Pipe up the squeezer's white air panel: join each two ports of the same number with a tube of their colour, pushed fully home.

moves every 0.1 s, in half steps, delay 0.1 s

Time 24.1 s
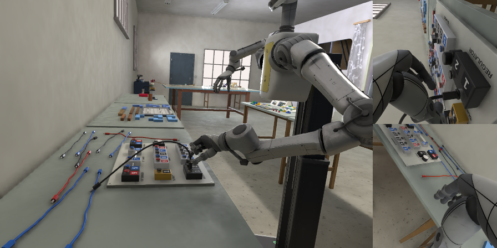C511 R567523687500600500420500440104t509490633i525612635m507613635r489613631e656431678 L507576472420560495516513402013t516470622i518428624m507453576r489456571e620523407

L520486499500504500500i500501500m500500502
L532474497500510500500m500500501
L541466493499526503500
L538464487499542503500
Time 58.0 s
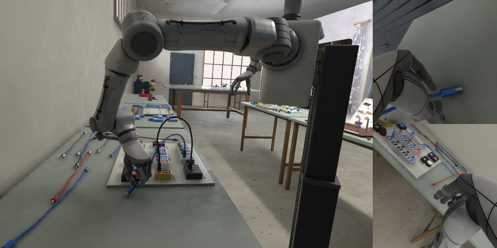C511 R589523644500600500407500463104t509490633i525612635m507613635r489613631e674431612 L463591443501600502426500567006t517465621i518433622m507453580r489456571e471475418

Lt500491498i501509497m500500497r500500497
Lt500499501i500502501m500500501r500499500
Lt500498502i500502502m500500501r500500501
L502500499t500499502i500501503r500500502
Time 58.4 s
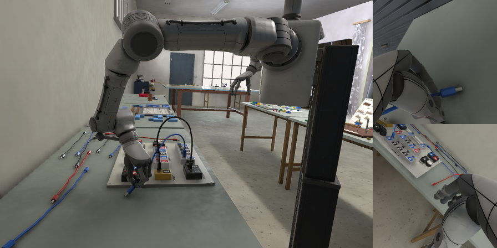C511 R589523644500600500407500463104t509490633i525612635m507613635r489613631e674431612 L462591443501600502426499567001t518461621i519436623m507453579r489456570e471475418

Lt501496500i501504500
Lt501494500i501506500
Lt501495500i500506500
Lt501495500
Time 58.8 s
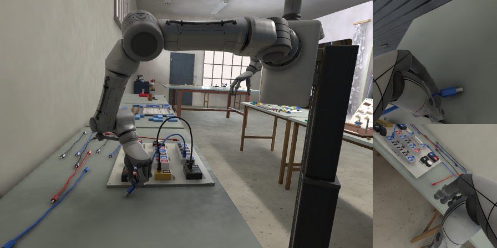C511 R589523644500600500407500463104t509490633i525612635m507613635r489613631e674431612 L463592443501600502426499567000t518459623i519439625m507453580r489457571e471475418

Lt500496499i500504498
Lt502486494i503514492m500500498r500500498
Lt503477489i505522486m500500496r500500497
Lt504472485i506526482r500500497
